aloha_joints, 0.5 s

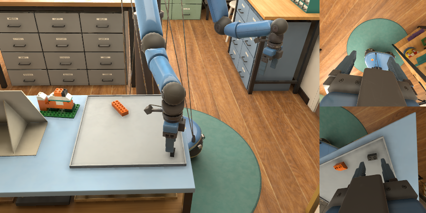R joints 29 44 49 0 -93 -67, 601 -508 920, 0 0 -100, 61 -79 0, 47. L joints 0 21 92 0 -113 0, 551 217 941, 0 0 -100, 0 -100 0, 94. Torso joints 728. Base. Camera 1158 -1092 1698, -58 55 -60, 67 74 2
[0.003, 0.367, 1.610, 0.000, -1.978, -0.003, 1.00, 0.513, 0.771, 0.854, 0.004, -1.626, -1.166, 0.50, 0.728, 0.000, 0.000, 0.000]

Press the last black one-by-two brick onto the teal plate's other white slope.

[0.003, 0.367, 1.610, 0.000, -1.977, -0.003, 1.00, 0.509, 0.781, 0.759, -0.003, -1.537, -1.171, 0.50, 0.728, 0.000, 0.000, 0.000]
